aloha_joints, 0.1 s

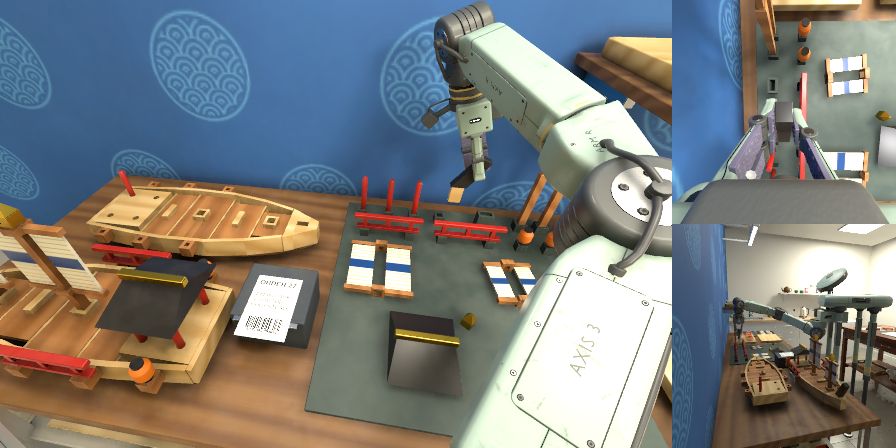R joints 20 111 -86 63 -92 110 -70, 852 62 174, 13 -32 -94, -94 -33 -2, 17. Torso joints 620. Base. Head 29 40. Camera 230 41 499, 67 37 -65, 48 -88 0
[0.356, 1.944, -1.496, 1.097, -1.611, 1.924, -1.218, 0.14, 0.620, 0.000, 0.000, 0.000, 0.501, 0.701]

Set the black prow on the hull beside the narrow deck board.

[0.330, 1.952, -1.466, 1.215, -1.556, 1.962, -1.063, 0.06, 0.620, 0.000, 0.000, 0.000, 0.502, 0.700]
